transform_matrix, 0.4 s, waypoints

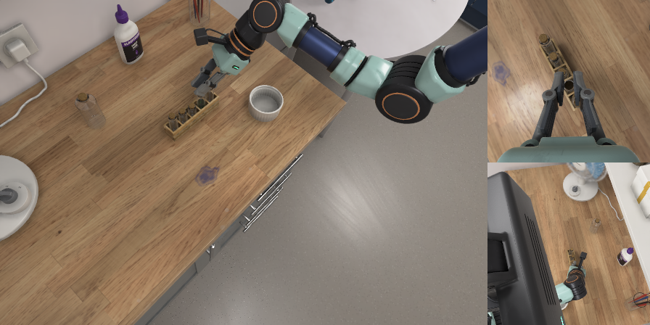R 459 208 110, 27 58 -77, 89 -45 -2, 14. Base. Camera 98 544 771, 21 -36 -91, -73 -68 10
matrix: 0.356 0.893 0.274 0.459 0.683 -0.449 0.576 0.208 0.637 -0.018 -0.770 0.110; gripper: 0.014
base: 0.000 0.000 0.000

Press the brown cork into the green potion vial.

matrix: 0.356 0.893 0.275 0.459 0.683 -0.450 0.576 0.208 0.638 -0.017 -0.770 0.103; gripper: 0.012
